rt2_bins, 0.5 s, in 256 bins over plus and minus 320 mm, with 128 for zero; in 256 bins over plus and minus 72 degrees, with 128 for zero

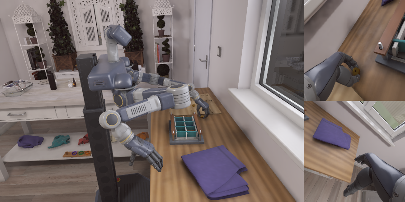R 140 -526 202, 0 0 -100, 96 -27 0, 96, tips 15 -12 123, 21 106 124, 4 106 125, -13 107 122, -28 104 102. L 627 143 15, 0 0 -100, -75 66 0, 19, tips 15 -28 124, 24 -63 125, 6 -62 125, -10 -40 60, -22 -40 54. Base. Camera 113 -1178 755, 10 91 -40, 99 -13 -5

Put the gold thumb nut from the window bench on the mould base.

0 128 128 128 128 128 128 0 128 128 128 128 128 128 128 128 128 128 128 128 128 128 128 126 126 144 128 128 128 243 128 128 128 128 128 128 128 128 128 128 127 127 128 128 127 128 128 128
